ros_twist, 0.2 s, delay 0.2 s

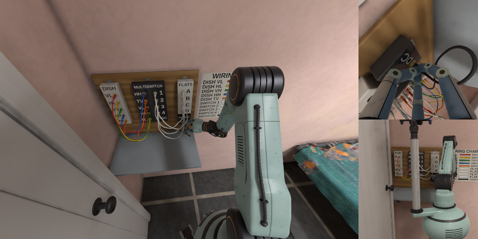R 541 -91 971, 79 47 -39, -58 78 -24, 0, tips 0 -1 143, 9 3 146, -8 3 146. Base. Head -25 43. Camera 46 176 1544, 66 -31 -69, -42 -91 0

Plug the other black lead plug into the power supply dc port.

twist: {linear: {x: 0.033, y: -0.009, z: 0.005}, angular: {x: 0.02, y: -0.07, z: -0.09}}
gripper: {position: 0.038}
thumb: {thumb_x: 0.000, thumb_y: 0.000, thumb_z: 0.000}
index: {index_x: 0.000, index_y: 0.000, index_z: 0.000}
middle: {middle_x: 0.000, middle_y: 0.000, middle_z: 0.000}
cmd_vel: {linear: {x: 0.000, y: 0.000}, angular: {z: 0.00}}
head: {pan: 0.00, tilt: 0.00}
